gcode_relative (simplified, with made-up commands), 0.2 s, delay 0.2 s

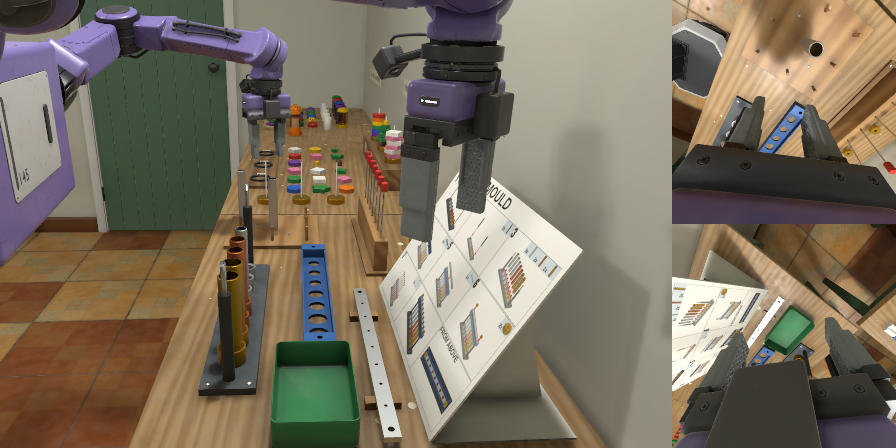R 601 -349 329, 0 0 -100, -77 -64 0, 94. L 473 367 223, 0 -1 -100, 96 27 0, 45. Base. Camera 408 -809 498, 17 92 -35, 98 -18 2

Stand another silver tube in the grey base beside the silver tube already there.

T2 G91 G1 X3.4 Y15.1 Z-23.2
